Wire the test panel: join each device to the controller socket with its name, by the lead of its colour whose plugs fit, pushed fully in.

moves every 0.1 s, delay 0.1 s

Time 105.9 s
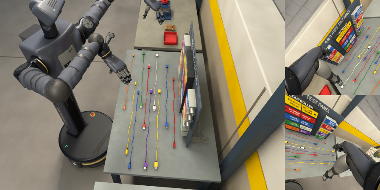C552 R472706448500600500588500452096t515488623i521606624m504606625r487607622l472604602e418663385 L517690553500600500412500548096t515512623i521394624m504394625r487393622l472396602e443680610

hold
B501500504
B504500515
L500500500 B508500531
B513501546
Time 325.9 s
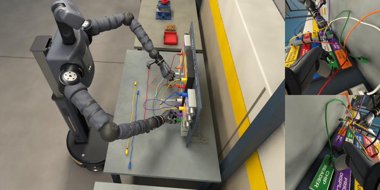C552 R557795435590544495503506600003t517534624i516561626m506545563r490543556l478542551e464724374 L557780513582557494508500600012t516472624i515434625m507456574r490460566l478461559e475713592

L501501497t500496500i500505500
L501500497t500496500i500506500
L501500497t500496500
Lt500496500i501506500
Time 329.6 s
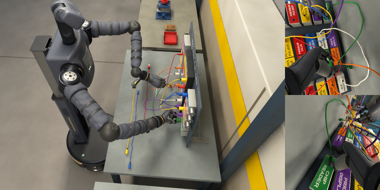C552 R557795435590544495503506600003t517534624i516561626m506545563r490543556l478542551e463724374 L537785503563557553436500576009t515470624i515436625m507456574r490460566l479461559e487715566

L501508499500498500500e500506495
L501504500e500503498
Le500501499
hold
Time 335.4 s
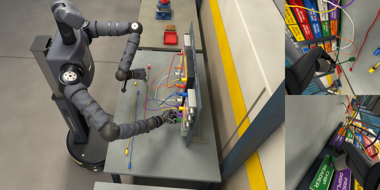C552 R557795435590544495503506600003t517534624i516561626m506545563r490543556l478542551e464724374 L500773515514557581401500516000t515459625i516448626m507455563r490457556l478458551e490700544

hold
hold
hold
hold
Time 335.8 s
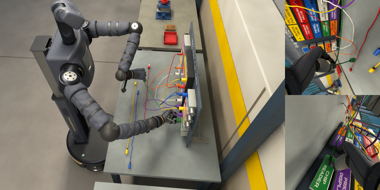C552 R557795435590544495503506600003t517534624i516561626m506545563r490543556l478542551e464724374 L500773515514557581401500517000t515459625i516448626m507455563r490457556l478458551e490700544

hold
L501504501
L500508502
L499514503
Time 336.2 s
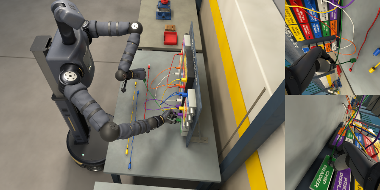C552 R557795435590544495503506600003t517534624i516561626m506545563r490543556l478542551e464724374 L500773515514557581401500517000t515459625i516448626m507455563r490457556l478458551e490701544

L498518502
L498521498
L498523492
L499523485e498524488
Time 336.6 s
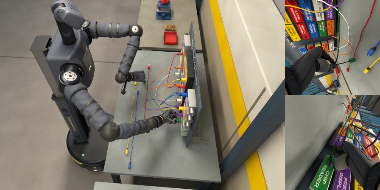C552 R557795435590544495503506600003t517534624i516561626m506545563r490543556l478542551e464724374 L499780515514557581401500517000t515459625i516448626m507455563r490457556l478458551e490706543

L500523480e496528485
L500524478e495527484
L500525479e493529484
L500526480499500500500e492529486
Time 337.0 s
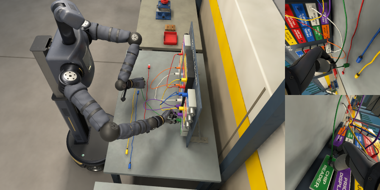C552 R557795435590544495503506600003t517534624i516561626m506545563r490543556l478542551e464724374 L499790508513557581401500516000t515459625i516448626m507455563r490457556l478458551e489717536

L501526481e490531488
L501525482e489530489
L501523485e489527492
L501520488e490523495
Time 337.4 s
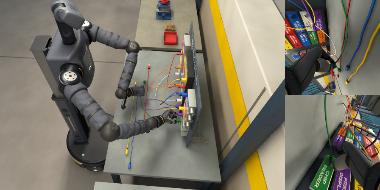C552 R557795435590544495503506600003t517534624i516561626m506545563r490543556l478542551e464724374 L499801499513557581401500516000t515459625i516448626m507455563r490457556l478458551e485730531

L501517492e490522498
L501512494e492517499
L502508497e495511500
L502504498e497506500
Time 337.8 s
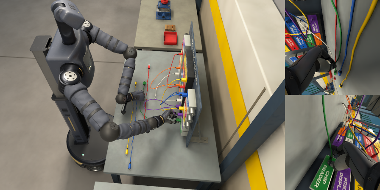C552 R557795435590544495503506600003t517534624i516561626m506545563r490543556l478542551e464724374 L499808495513557581401500516000t515459625i516448626m507455563r490457556l478458551e480739529

L501502500
hold
hold
hold
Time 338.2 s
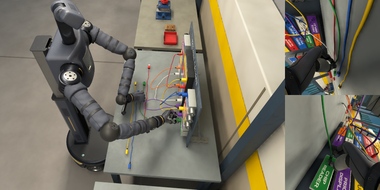C552 R557795435590544495503506600003t517534624i516561626m506545563r490543556l478542551e464724374 L499809495513558581401500516000t515459625i516448626m507455563r490457556l478458551e480741529

hold
Lt502484494i503517493m500500501r500500501l500500501
Lt501495497i501506497m500501505r500502504l501502502
Lt500506499i499494499m500500506r500503508l501503505
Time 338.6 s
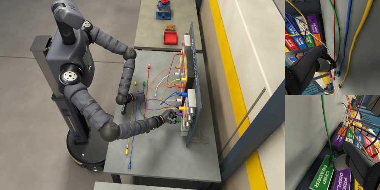C552 R557795435590544495503506600003t517534624i516561626m506545563r490543556l478542551e464724374 L499809495514558581401500516000t515459625i517448626m507455563r490457556l478458551e480741529

Lt499510499i497491499m500502508r500501505l500502505
Lt500510500i498490500m499501507r500500503
Lt500506500m500501504r500500502l500500502
Lt500501500i499498500m500499502l501500502
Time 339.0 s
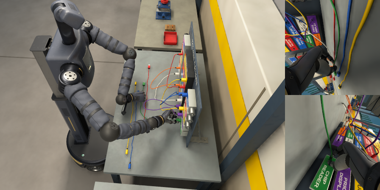C552 R557795435590544495503506600003t517534624i516561626m506545563r490543556l478542551e464724374 L499809495514558581401500516004t515467624i516440625m506457572r490459563l478461556e480741529

Lr500500502
Li500501500r500500502l501500502
hold
L501499501l500500501
L501496502
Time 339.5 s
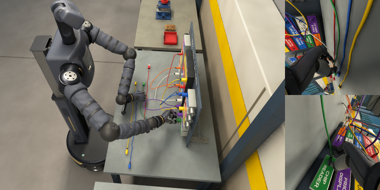C552 R557795435590544495503506600003t517534624i516561626m506545563r490543556l478542551e464724374 L499809495514558581401500516006t515468624i515438625m506456574r490459566l479461559e480741529

L501492505e505491503
L502490508e508485503
L502489512e509483506
L503489515e509484511
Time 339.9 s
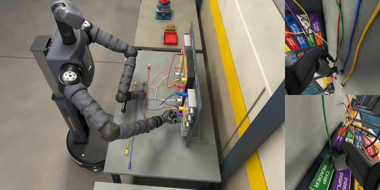C552 R557795435590544495503506600003t517534624i516561626m506545563r490543556l478542551e464724374 L499805498514558581401500517006t515468624i515438625m506456574r490459566l479461559e482737531

L503491514e507488511
L503494511e504493509
L502497507e502496505
hold
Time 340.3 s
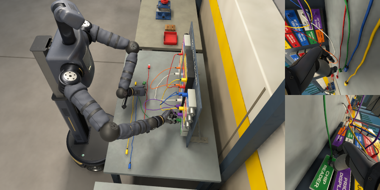C552 R557795435590544495503506600003t517534624i516561626m506545563r490543556l478542551e464724374 L500801503514558581401500516006t515468624i515438625m506456574r490459566l479461559e485732535

L501500501
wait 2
L501501501
L501503506500502501500e500503509
L501505513500505501500e499507518
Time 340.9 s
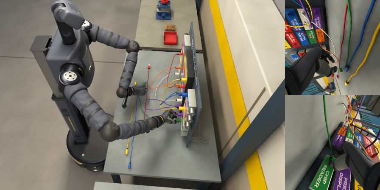C552 R557795435590544495503506600003t517534624i516561626m506545563r490543556l478542551e464724374 L500801504514558581401500517006t515468624i515438625m506456574r490459566l479461559e485731536

L501508522500509500500e501502526
L501510530500512500500
L501511532501513500500
L502512530501512500500e497502535
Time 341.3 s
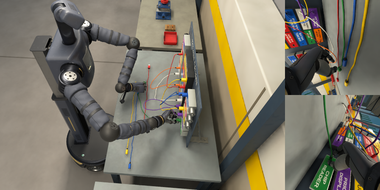C552 R557795435590544495503506600003t517534624i516561626m506545563r490543556l478542551e464724374 L500805514525557578405500530006t515468624i515438625m506456574r490459566l479461559e485732546

L503513522500508500500e492512533
L503514515500504500500e491515525
L503512508500502500500e493512514
L502509504e494509509
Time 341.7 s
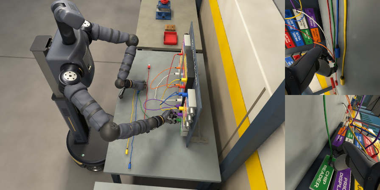C552 R557795435590544494503506600003t517534624i516561626m506545563r490543556l478542551e464724374 L501810522533557575408500540006t515468624i515438625m506456574r490459566l479461559e483735558

L502505502e495507507
L502503501e496506506
hold
hold
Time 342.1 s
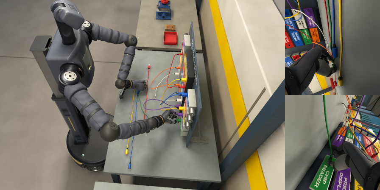C552 R557795435590544495503506600003t517534624i516561626m506545563r490543556l478542551e464724374 L502811523533557575409500541005t515468624i516439625m506456574r490459566l479461559e481738561

Li500498501
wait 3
L501502503
L501501505i499497501
L501502504
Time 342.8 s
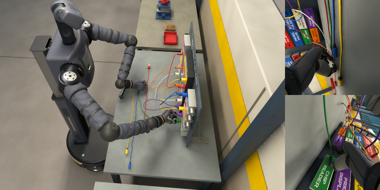C552 R557795435590544495503506600003t517534624i516561626m506545563r490543556l478542551e464724374 L502811523534557575409500541006t515468624i515439625m506456574r490459566l479461559e481738562

hold
L501503500i500499500
hold
Li500499500
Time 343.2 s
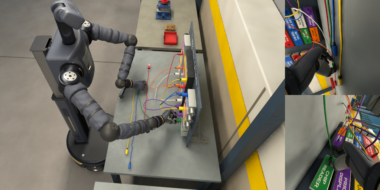C552 R557795435590544495503506600003t517534624i516561626m506545563r490543556l478542551e464724374 L502811524533557575409500541006t515468624i515438626m506456574r490459566l479461559e481738562

hold
Lt501496500i501505500
Li501506500
Lt500495500i501507500
L500503501t500496500i501509499
Lt500496500i501510499
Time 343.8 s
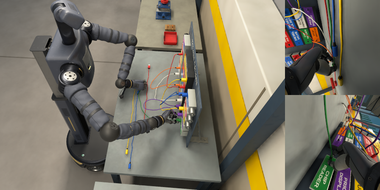C552 R557795435590544495503506600003t517534624i516561626m506545563r490543556l478542551e464724374 L502811524534557575409500541002t515465624i515440627m506456574r490459566l479461559e481738562

Lt500496500
Lt500496500
Lt500497499i501509498
Lt501490497i503516495m500500498r500500498l500499498
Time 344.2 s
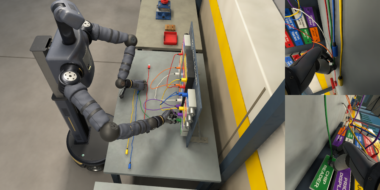C552 R557795435590544495503506600003t517534624i516561626m506545563r490543556l478542551e464724374 L502811524534557575409501541000t515461625i516443627m506456574r490459566l479461559e481738562

Lt502485494i504522492m500500497r500500497l501500497
Lt502483494i504522492m500500497r500500497l501500497
Lt502482493m500500497r500500497l501499497
Lm500500497r500500497l501500498
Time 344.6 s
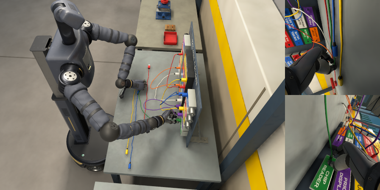C552 R557795435590544495503506600003t517534624i516561626m506545563r490543556l478542551e464724374 L502811524534557575409500541000t515462625i516447626m506456572r490459563l479461557e481738562

Lm500500497r500500497l500500498
Lm500500497r500500497l500500498
hold
Lm500500497r500499497l500499498
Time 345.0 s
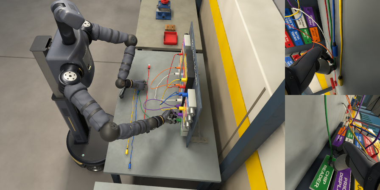C552 R557795435590544495503506600003t517534624i516561626m506545563r490543556l478542551e464724374 L502811524534557575409500541000t515462625i516447626m506456567r490459559l479460553e481738562

hold
L499500500m500500497
L499496499m500499498r499499499l500499499
L501490497500501501500
L503484495500503500500t501486496i502514495m500499499l500499499
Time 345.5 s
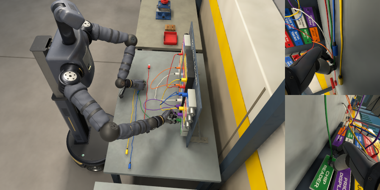C552 R557795435590544495503506600003t517534624i516561626m506545563r490543556l478542551e464724374 L502811524533557575409500541000t515463625i516447626m507456564r490458557l479459552e481738563

L508480493500506500500t501490497i502510497r500499499
L514479492499510500500r500499500
L520480492499514500500m500501501l500500501e508472509
L524482492499517500500r500500501e506471511
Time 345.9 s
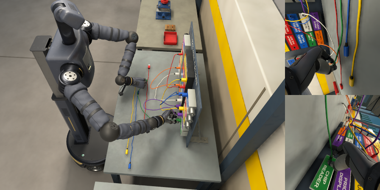C552 R557795435590544495503506600003t517534624i516561626m506545563r490543556l478542551e464724374 L505803521540557572413500549000t515463625i517447626m506455563r490457556l478458551e483732565

L528482491499519500500e501475520
L531482490499519500500i501511496e495484528
L533481490499519499500t501487496i501513496e492488530
L534481491499520499500t501485495i502514495r500500499e494481524
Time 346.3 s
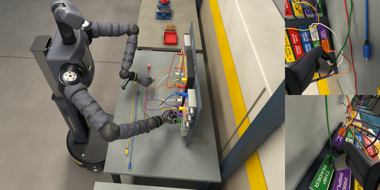C552 R557795435590544495503506600003t517534624i516561626m506545563r490543556l478542551e464724374 L517795516557558558428501570000t515464625i517448626m507456564r490457557l478458552e483721572

L535481491499520499500t502483494i503515494m500499499l501500499e497473518
L535482491499520500500t502482494i503517493e497473515
L535483492499519500500t502481493i503519492r500499499e493485518
L535484493498519500500e491491519
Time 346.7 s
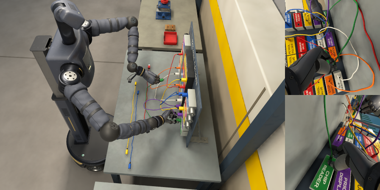C552 R557795435590544495503506600003t517534624i516561626m506545563r490543556l478542551e464724374 L532786512572558539451502587000t515463625i519447626m507455563r490458556l478458551e482712581

L533486496498520500500i501519492
L529489498499520500500
L524492502499519499500
L519496505498519500500
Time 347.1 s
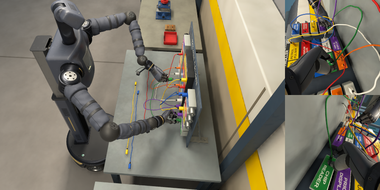C552 R557795435590544495503506600003t517534624i516561626m506545563r490543556l478542551e464724374 L546780509580558516478503597000t513462625i517447626m507455563r490457556l478458551e479707587

L515500507498518500500
L512501507499515500500
L507501506500510500500
L505500503500506500500t503484495i502517494
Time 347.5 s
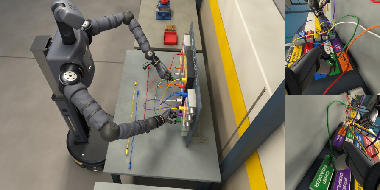C552 R557795435590544494503506600003t517534624i516561626m506545563r490543556l478542551e464724374 L552779511582557495503505600000t514462625i517447626m507455563r490457556l478458551e474712593

L503500501499504500500t502489497i501512496
Lt502491497i501511496
L501501500m500501501r500500501l500500501
Lr500501501
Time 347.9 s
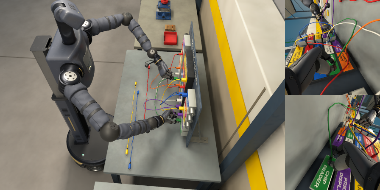C552 R557795435590544495503506600003t517534624i516561626m506545563r490543556l478542551e464724374 L553779512581557489509506599000t513463625i517448626m507455563r490457556l478458551e472715595

Lt502487497
hold
L501501500500499500500
L504501498497495501500t502486496i501510496
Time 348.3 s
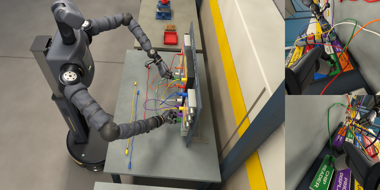C552 R557795435590544495503506600003t517534624i516561626m506545563r490543556l478542551e464724374 L554779511581557489509506599000t514465626i517449625m507456564r490458557l478458552e473715595

L508500495495491502500
L508500495496493501500
L506499497
L504501502
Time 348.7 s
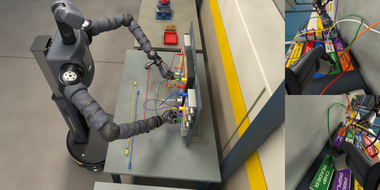C552 R557795435590544495503506600003t517534624i516561626m506545563r490543556l478542551e464724374 L556779510581558493500511599000t513465626i517449625m507456564r490458557l478458552e474716593

L503501505
L502501501
L503500495
L503501498
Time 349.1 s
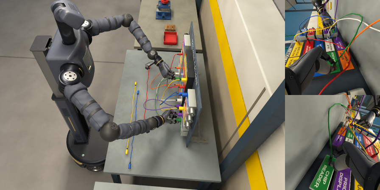C552 R557795435590544494503506600003t517534624i516561626m506545563r490543556l478542551e464724374 L556779511582558494500511599000t513465626i517450625m507456564r490458557l478458552e473717593

L503502504t502484496
L504501502t502482495i502512496
L505500497t502481494i502513495r500499499
L506500497t503479494i503516494m500499499
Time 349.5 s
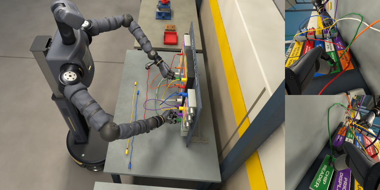C552 R557795435590544495503506600003t517534624i516561626m506545563r490543556l478542551e464724374 L557779511581558493500511599000t514465626i517450625m507456564r490458557l478458552e473717593

L507501500t503478493i503518493l500500499
L507500502t503477492i504519492
L508499502
Lt502476492
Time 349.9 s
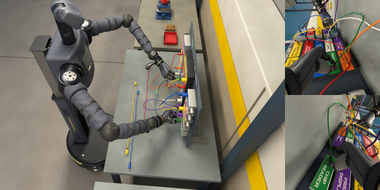C552 R557795435590544494503506600003t517534624i516561626m506545563r490543556l478542551e464724374 L557779510581558493500511599000t514465626i517450625m507455563r490457556l478458551e474717592

R505499499
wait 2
L505500501
L502500501
L499500500
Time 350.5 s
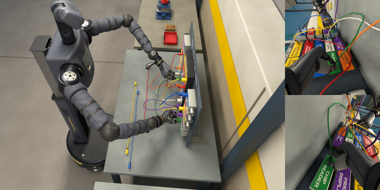C552 R557795435590544495503506600003t517534624i516561626m506545563r490543556l478542551e464724374 L557779510581558493500511599000t514464626i517449625m507455563r490457556l478458551e474717592

L496501500
L496501500
L497502501t502482494i503515494
L498501501t502486496i502511496
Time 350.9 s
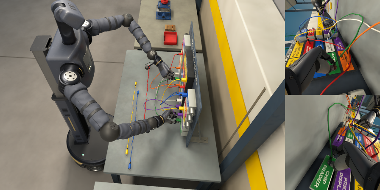C552 R557795435590544495503506600003t517534624i516561626m506545563r490543556l478542551e464724374 L556779510582558494500511599000t514464626i517449625m507455563r490457556l478458551e473716593

L499501500l501500501
Lm500501501r500500501
hold
hold
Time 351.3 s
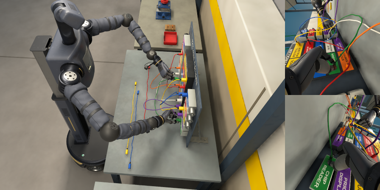C552 R557795435590544495503506600003t517534624i516561626m506545563r490543556l478542551e464724374 L555779511582558494500511599000t513463626i517448626m507455563r490457556l478458551e473716594

hold
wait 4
L502501500499500500500
hold
L503500499
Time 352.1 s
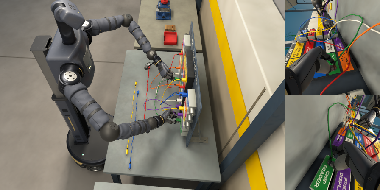C552 R557795435590544495503506600003t517534624i516561626m506545563r490543556l478542551e464724374 L555779511582557493500512599000t513463626i517448626m507456564r490457557l478458552e473717594

L505499498
L504500501
L503501504
L502501501
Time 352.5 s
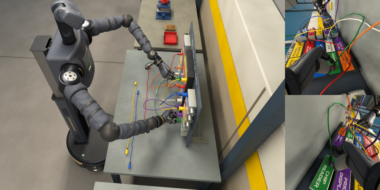C552 R557795435590544495503506600003t517534624i516561626m506545563r490543556l478542551e464724374 L556778511582557493500512599000t513463626i517448626m507456564r490457557l478458552e473717593

L502501496
L502501498
L503502504
L503501502t503486496i502513495
